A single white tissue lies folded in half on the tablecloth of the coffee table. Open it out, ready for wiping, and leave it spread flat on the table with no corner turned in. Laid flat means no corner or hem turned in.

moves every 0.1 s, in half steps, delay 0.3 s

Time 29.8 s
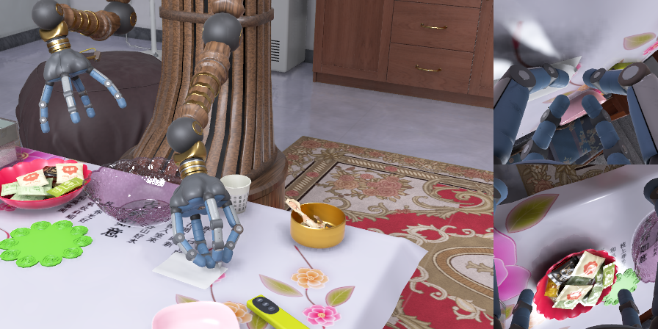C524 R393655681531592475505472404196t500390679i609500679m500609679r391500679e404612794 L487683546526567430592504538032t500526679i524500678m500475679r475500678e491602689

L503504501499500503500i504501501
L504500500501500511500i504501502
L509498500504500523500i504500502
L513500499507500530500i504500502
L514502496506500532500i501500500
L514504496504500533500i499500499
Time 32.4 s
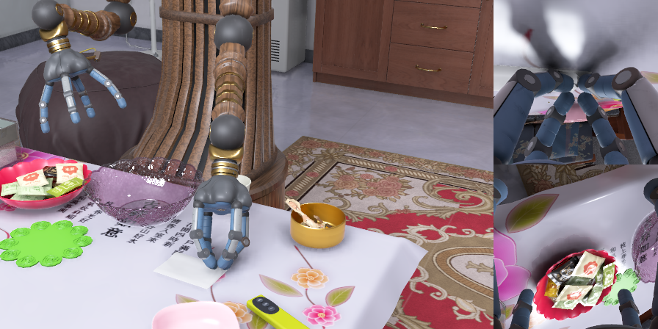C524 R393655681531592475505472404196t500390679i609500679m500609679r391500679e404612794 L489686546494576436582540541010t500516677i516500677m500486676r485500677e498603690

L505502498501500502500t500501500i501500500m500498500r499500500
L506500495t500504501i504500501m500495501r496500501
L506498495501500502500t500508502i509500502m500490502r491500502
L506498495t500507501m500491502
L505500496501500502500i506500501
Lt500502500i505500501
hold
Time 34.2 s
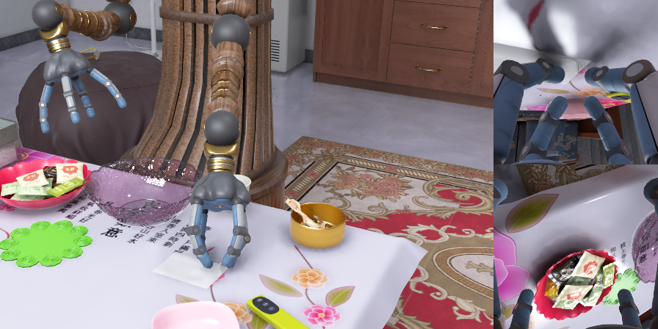C524 R393655681531592475505472404196t500390679i609500679m500609679r391500679e404612794 L489683544500577436575542550039t500529679i531500679m500470679r470500679e496602688

L495510504500500496500t500497499i496500498m500506498r505500498
L494508505500500485500t500497500i497500500m500504500r504500500
L491504504500500476500t500497501i499501502m500503501
L490502502499500474500t500497501i500501502m500503501r503500501
L492504502499500474500t500496500i499501502m500504500r504500500
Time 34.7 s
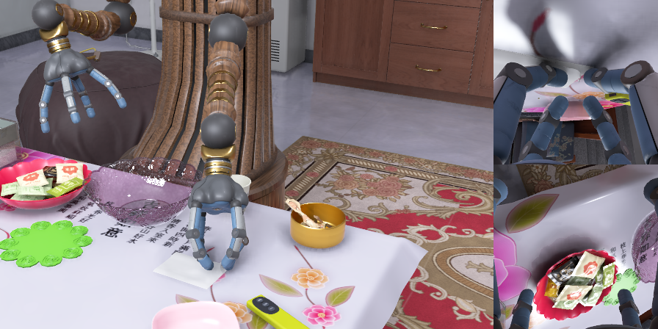C524 R393655681531592475505472404196t500390679i609500679m500609679r391500679e404612794 L489685545503576436576540552033t500526678i525499677m500474678r474500678e494602689

L495504502500500480500t500496500i498501501m500504500r504500500
L496504502500500487500t500498499i500501500m500504498r503500498
L498506501499500489500t500496498i497501498m500507497r506500497
L498506501498500492500
hold
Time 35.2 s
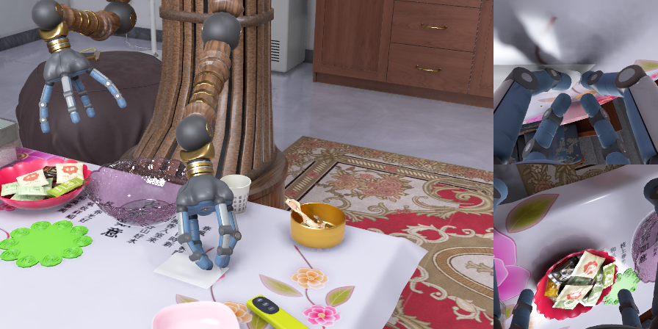C524 R393655681531592475505472404196t500390679i609500679m500609679r391500679e404612794 L487685546519574435583524551022t500521679i519499678m500479679r479500679e490601688

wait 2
Li501501501
L504500498i502501501m500499500
L506498495500500504500t500504501i505501502m500495501r496500501
L510498493500500513500t500507502i509500503m500491503r492500503
L512502497502500523500t500507502i509500503m500490503r491500503
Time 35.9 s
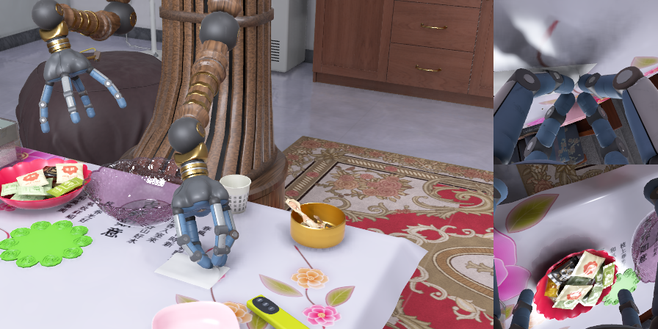C524 R393655681531592475505472404196t500390679i609500679m500609679r391500679e404612794 L486685546522573435584520551013t500517677i515499675m500485676r484500676e489600687

L511504499503500530500
L510506498502500532500i505501502
L510506498501500526500t500501500i505501502m500499500
L506504499500500513500
Li505500502
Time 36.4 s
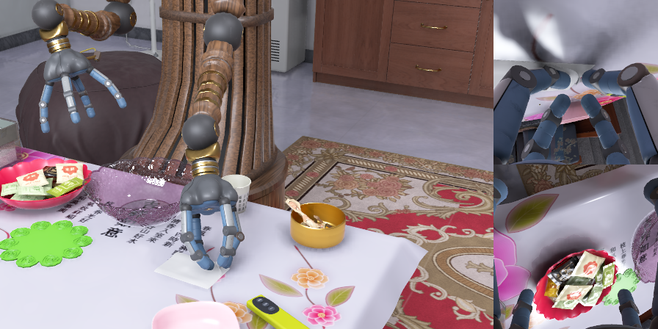C524 R393655681531592475505472404196t500390679i609500679m500609679r391500679e404612794 L488685545509576436578535552031t500525679i523500678m500475679r475500679e493602688

hold
Li505501502
L502506499500508500500i505501502
L501506497500522500500
L502506495500532500500i505501502
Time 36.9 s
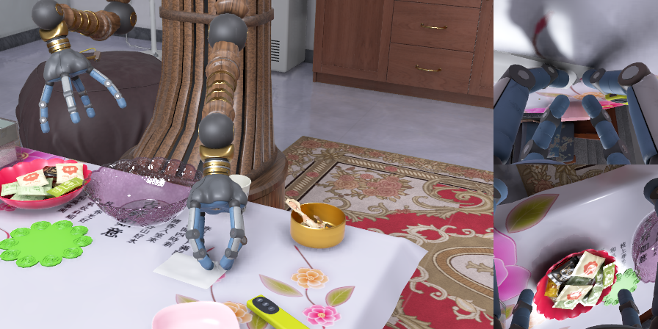C524 R393655681531592475505472404196t500390679i609500679m500609679r391500679e404612794 L489685545502577436575542552031t500525679i525499678m500474679r474500679e494602688

L502506495500536500500
L500506496500528500500i505502502
L501506497
L502506499500504500500i506503502
hold
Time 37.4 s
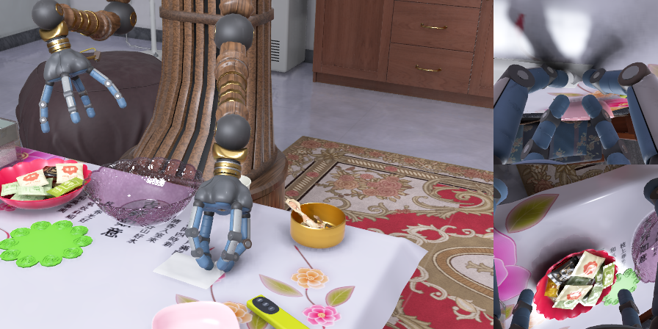C524 R393655681531592475505472404196t500390679i609500679m500609679r391500679e404612794 L488685544486577437585541532031t500525679i525499678m500474679r474500679e499602686

hold
L501506502500498500500t500499499i500501500m500502499r502500499
L500508504499496498500t500497498i496501498m500506497r506500497
L498508505499494498500t500496500i496501500m500504500r504500500
L497506503499494498500m500503501r503500501
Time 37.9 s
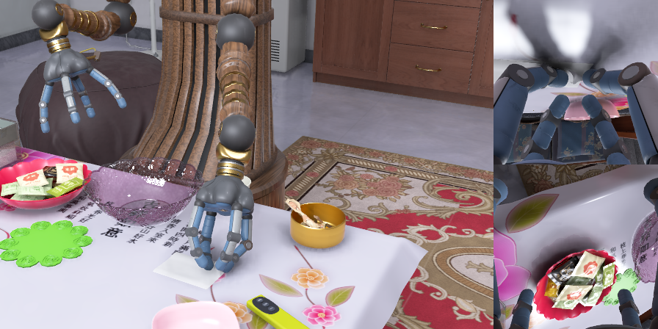C524 R393655681531592475505472404196t500390679i609500679m500609679r391500679e404612794 L488685544485577437585542531031t500525678i525499678m500475679r475500679e499602686

L497506503499494498500t500498501i499501502m500502501r502500501
L500506504499494498500t500497501i498500502m500504501r504500501
L499508503t500497501i498500501m500504500r504500500
L499508503t500499500i500501500m500502499r503500499
Lt500497498i495501497m500507496r507500496
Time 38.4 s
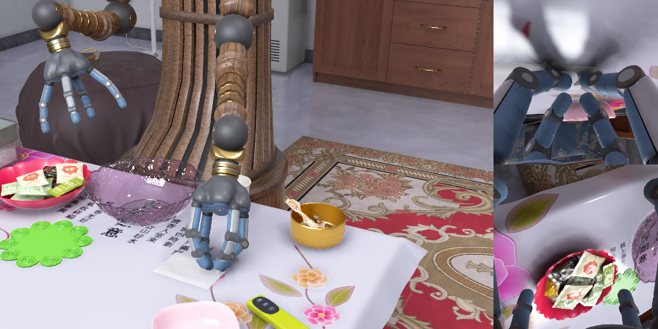C524 R393655681531592475505472404196t500390679i609500679m500609679r391500679e404612794 L487686546490576436584540535020t500520678i519499678m500480679r480500679e498602689

Lt500497499i495501498
L503502497t500499500i498500500m500503499r503500499
L504500494t500504501i505500502m500495502r495500502
L505498496t500507502i508500503m500492503r491500503
L505498496i507500502
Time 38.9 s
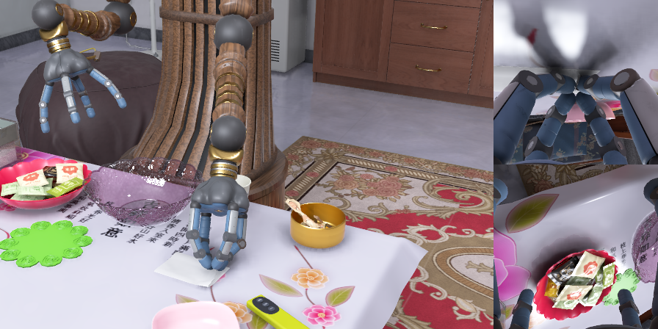C524 R393655681531592475505472404196t500390679i609500679m500609679r391500679e404612794 L487686546490576436584540536008t500515677i513500676m500487676r487500676e498603689

Li506500501m500496501
Lm500498500
Lt500501500i504500501
hold
Lt500497500i501500501m500502500r503500499
L501506502t500498499i500501500m500502499
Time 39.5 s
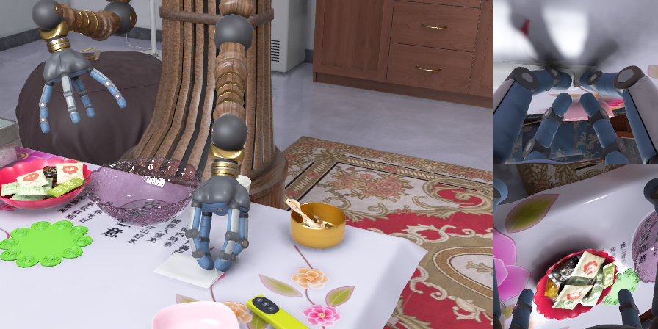C524 R393655681531592475505472404196t500390679i609500679m500609679r391500679e404612794 L488685545490576436584540536023t500521679i521500678m500479679r478500679e498602688

L497508503t500496498i496500498m500505497r506500497
L495508504t500497498i496501498m500506497r506500497
L498506505t500500501i502501502m500500501r500500501
L500506504t500499502i498500503m500500502r501500502
Lt500498502i500500503m500501502r501500502
Lt500497501i498500502m500503501r504500501
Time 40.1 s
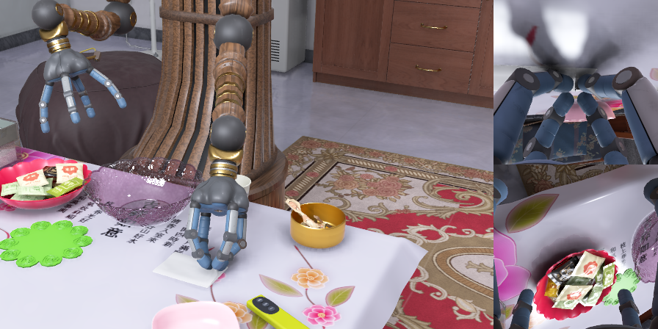C524 R393655681531592475505472404196t500390679i609500679m500609679r391500679e404612794 L487686546490576436584540536014t500517677i517500676m500484677r484500677e498603689

Lt500497500i497501501m500504500r504500500
Lt500499500i499501500m500502499r503500499
L502504499t500496498i495501497m500506497r507500496
L504498498m500506497
L504492498i496501498m500504498r504500498
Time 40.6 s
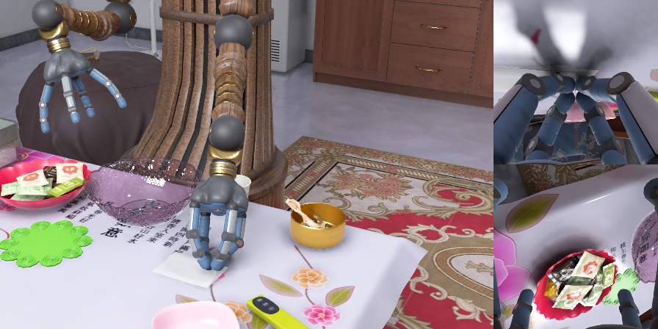C524 R393655681531592475505472404196t500390679i609500679m500609679r391500679e404612794 L487686546490576436584540536007t500513678i513499678m500486678r487500679e498603689

L501488497t500498499i497501499
L500486496
L500484496
L498484496
L498484496
L500486496
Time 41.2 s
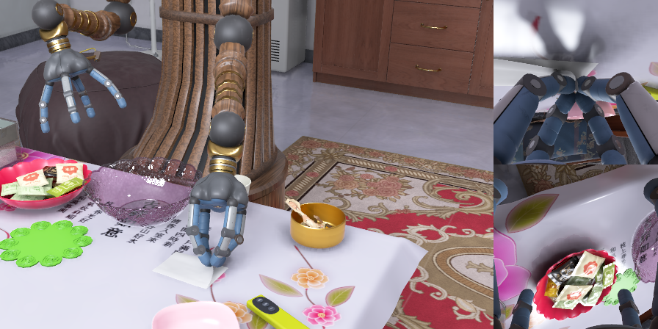C524 R393655681531592475505472404196t500390679i609500679m500609679r391500679e404612794 L487683546490576436584540536006t500512678i512499678m500487678r488500678e498603690

L501492497
hold
hold
hold
hold
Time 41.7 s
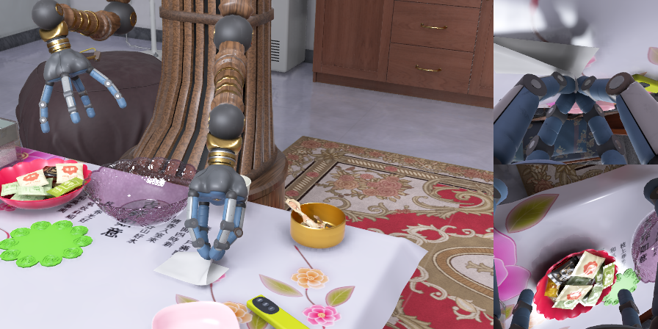C524 R393655681531592475505472404196t500390679i609500679m500609679r391500679e404612794 L486679545491576436584540536006t500513678i512499678m500487678r489500678e498603690

hold
hold
Lt500497499
hold
hold
Lr504500498
Li496501497m500504498
Lt500497498
Li496501498
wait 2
Li495501498
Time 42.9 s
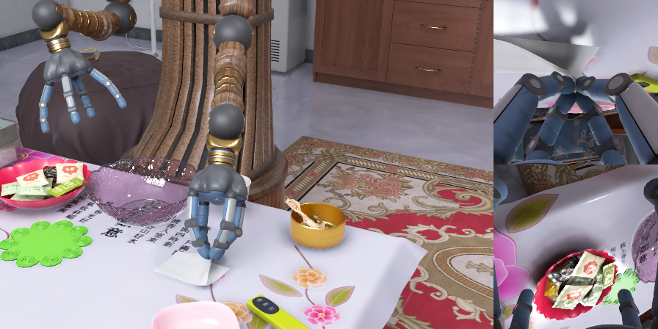C524 R393655681531592475505472404196t500390679i609500679m500609679r391500679e404612794 L486679545490576436584540536005t500512678i512499678m500487678r489500678e498603690

Lt500496498r505500498
hold
hold
hold
hold
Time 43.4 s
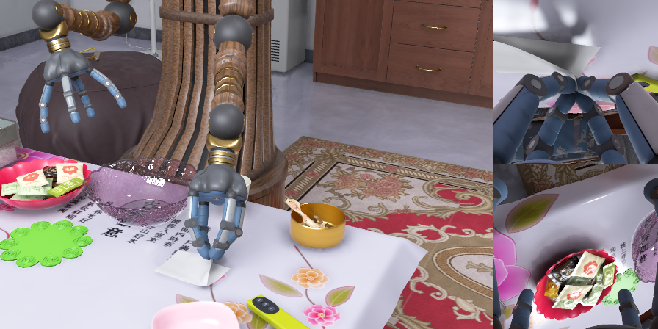C524 R393655681531592475505472404196t500390679i609500679m500609679r391500679e404612794 L486679545490576436584540536005t500512678i512499678m500487678r489500678e498603690

hold
hold
hold
hold
hold
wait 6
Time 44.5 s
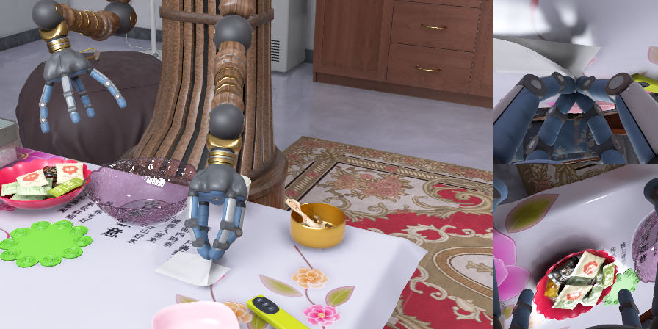C524 R393655681531592475505472404196t500390679i609500679m500609679r391500679e404612794 L486679545490576436584540536005t500512678i512499678m500487678r489500678e498603690

hold
hold
hold
hold
hold
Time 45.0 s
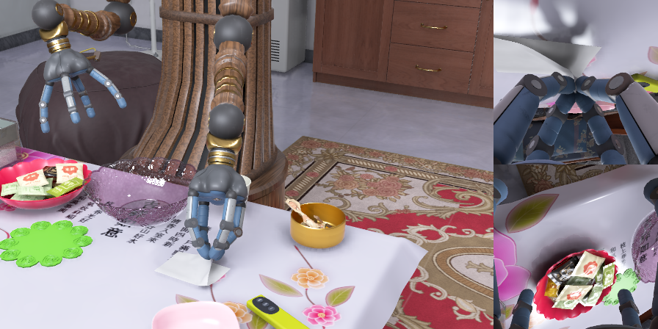C524 R393655681531592475505472404196t500390679i609500679m500609679r391500679e404612794 L486679545490576436584540536005t500512678i512499678m500487678r489500678e498603690

hold
hold
hold
hold
hold
hold
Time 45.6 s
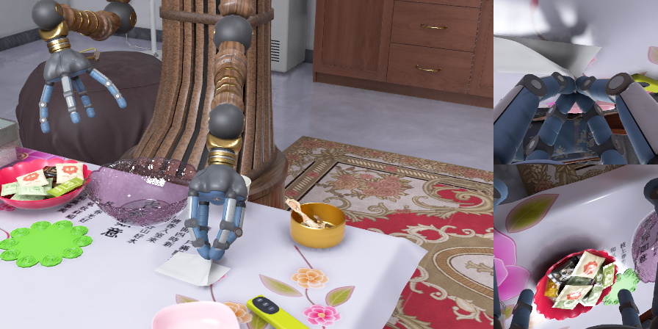C524 R393655681531592475505472404196t500390679i609500679m500609679r391500679e404612794 L486679545490576436584540536005t500512678i512499678m500487678r489500678e498603690

hold
hold
hold
hold
hold
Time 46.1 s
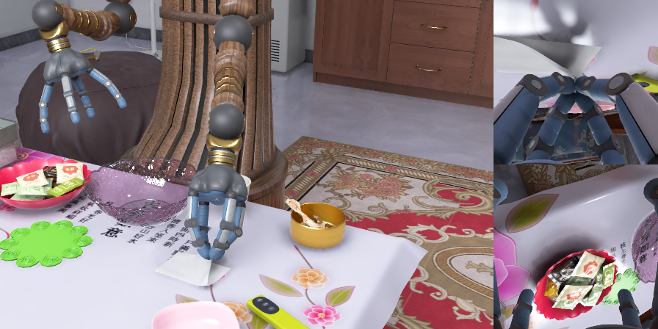C524 R393655681531592475505472404196t500390679i609500679m500609679r391500679e404612794 L486679545490576436584540536005t500512678i512499678m500487678r489500678e498603690

hold
hold
hold
hold
hold
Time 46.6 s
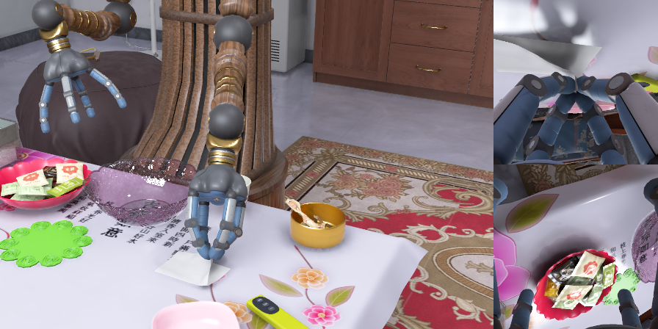C524 R393655681531592475505472404196t500390679i609500679m500609679r391500679e404612794 L486679545490576436584540536005t500512678i512499678m500487678r489500678e498603690

hold
hold
hold
hold
hold
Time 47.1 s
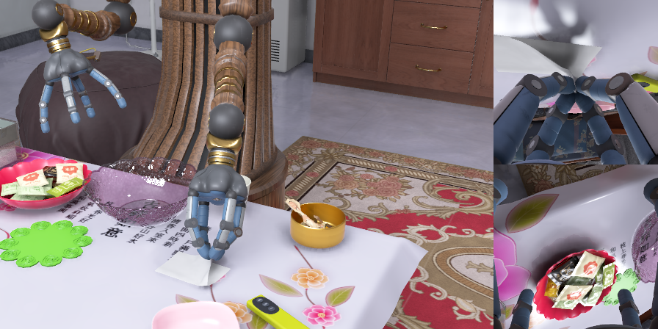C524 R393655681531592475505472404196t500390679i609500679m500609679r391500679e404612794 L486679545490576436584540536005t500512678i512499678m500487678r489500678e498603690

hold
hold
hold
hold
hold
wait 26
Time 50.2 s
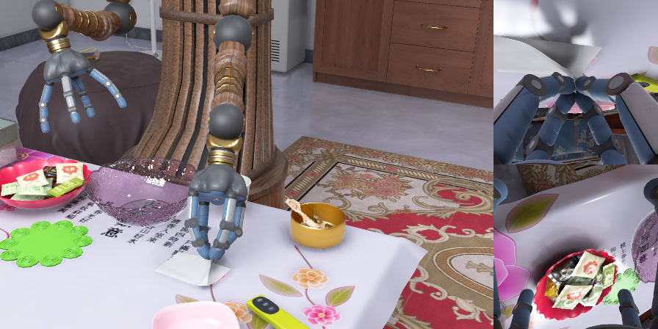C524 R393655681531592475505472404196t500390679i609500679m500609679r391500679e404612794 L486679545490576436584540536005t500512679i512499678m500487678r489500678e498603690

hold
hold
hold
hold
hold
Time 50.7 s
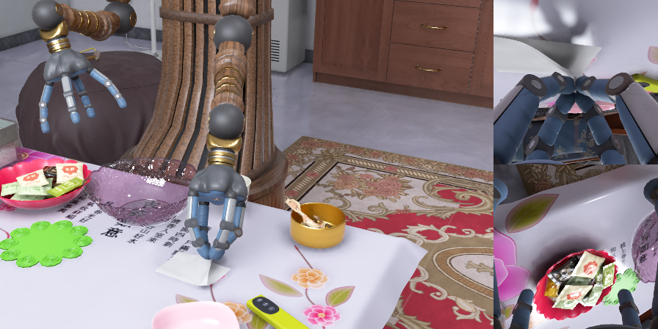C524 R393655681531592475505472404196t500390679i609500679m500609679r391500679e404612794 L486679545490576436584540536006t500512679i512499678m500487678r489500678e498603690

hold
hold
hold
hold
hold
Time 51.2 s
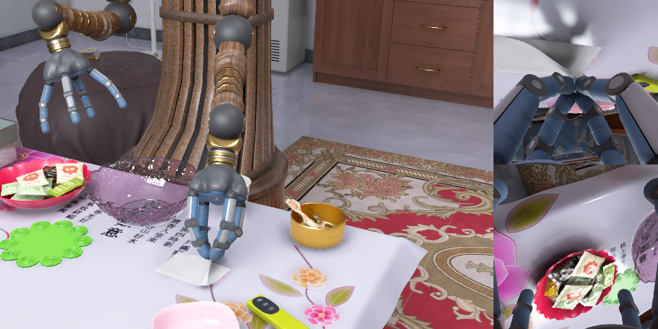C524 R393655681531592475505472404196t500390679i609500679m500609679r391500679e404612794 L486679545490576436584540536006t500512679i512499678m500487678r489500678e498603690

hold
hold
hold
hold
hold
